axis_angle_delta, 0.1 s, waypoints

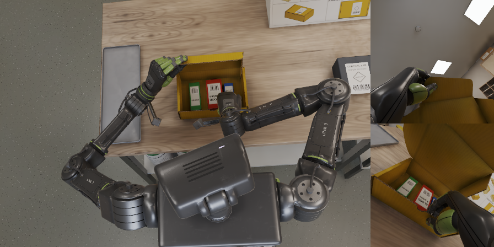R 386 -37 923, 9 1 -100, 100 1 9, 0, tips 16 41 124, 25 52 124, 7 52 124, -10 43 56, -22 42 51. L 490 82 1089, 50 -87 -1, -2 0 -100, 0, tips 26 -64 118, 22 -79 125, 7 -60 131, -11 -43 56, -22 -42 51. Base. Camera -87 -12 2179, 32 8 -94, -4 -99 -10

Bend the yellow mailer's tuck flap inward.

right position: -0.1 -0.1 -1.3; rotation: -0.41 0.85 -0.34 1.1; gripper: 0.1; thumb: 0.5 3.6 -2.0; index: -0.6 -1.7 -0.9; middle: -0.2 -1.7 -1.0; ring: 0.0 0.0 0.0; little: 0.0 0.0 0.0
left position: 0.5 -0.2 -1.8; rotation: 0.35 0.93 0.10 2.1; thumb: -0.6 -1.9 -1.4; index: 0.0 1.2 -0.1; middle: -0.4 3.3 -1.9; ring: 0.0 0.0 0.0; little: 0.1 0.1 0.1
base: 0.0 0.0 0.0
